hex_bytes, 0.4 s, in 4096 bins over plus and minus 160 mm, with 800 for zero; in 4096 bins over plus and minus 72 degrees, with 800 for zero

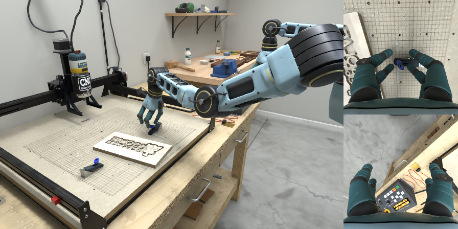R 403 272 976, 0 100 0, -98 0 -20, 112, tips 19 -66 131, 19 66 131, -19 66 131, -19 -66 131. L -101 427 900, -23 96 17, 58 -1 81, 32, tips 19 24 131, 19 -24 131, -19 -23 131, -19 23 131. Camera 481, 0 40 92, 100 0 0

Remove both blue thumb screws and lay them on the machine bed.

8008008008008008000008008008008008008008008008008008008007B88907E4683832CEEB958007EB8078008127FD800800800800800800
